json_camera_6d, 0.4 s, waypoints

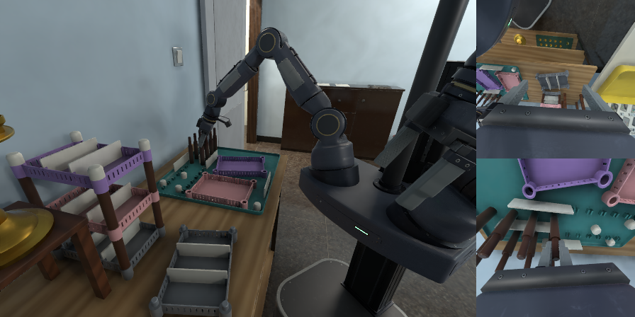R -176 -71 1055, -37 82 43, -8 43 -90, 13. L 236 27 336, -40 77 50, -29 42 -86, 110. Base. Camera 1273, 0 -90 -43
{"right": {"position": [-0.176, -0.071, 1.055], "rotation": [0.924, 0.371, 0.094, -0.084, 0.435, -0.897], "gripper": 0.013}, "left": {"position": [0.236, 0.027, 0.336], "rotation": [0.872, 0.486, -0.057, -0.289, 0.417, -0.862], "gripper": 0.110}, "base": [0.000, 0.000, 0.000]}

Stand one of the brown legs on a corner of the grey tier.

{"right": {"position": [-0.173, -0.101, 1.031], "rotation": [0.923, 0.373, 0.094, -0.084, 0.435, -0.897], "gripper": 0.000}, "left": {"position": [0.236, 0.027, 0.336], "rotation": [0.872, 0.487, -0.057, -0.289, 0.417, -0.862], "gripper": 0.110}, "base": [0.000, 0.000, 0.000]}
